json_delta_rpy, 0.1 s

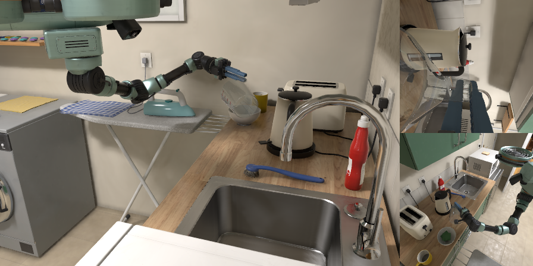R 633 -70 1168, 33 -93 -17, -4 -19 98, 9. Camera -61 -1167 1447, 39 85 -37, 91 -42 -2

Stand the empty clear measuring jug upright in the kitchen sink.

{"arm": {"position": {"x": -10.1, "y": -15.3, "z": 1.7}, "rotation": {"roll": 2.6, "pitch": -0.5, "yaw": -3.0}, "grip": 0.00}}
